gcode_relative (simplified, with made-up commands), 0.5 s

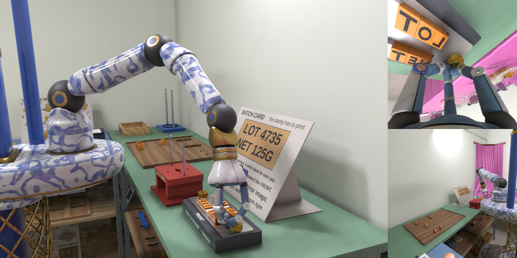R 402 -478 59, -8 -34 -94, 13 -94 32, 2, tips 0 -12 143, -4 3 137, -7 -7 139. Base. Camera 95 -1129 422, 32 93 -18, 94 -33 -3

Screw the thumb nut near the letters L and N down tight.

G91 G1 X-0.2 Y0.0 Z0.3 A0.2 B-10.2 C-27.9 S12.6
M100 (thumb) 0.0 2.4 -0.3
M100 (index) -3.3 -2.7 -2.1
M100 (middle) 3.8 -1.8 -1.6
M100 (base) 0.2 0.0 0.1
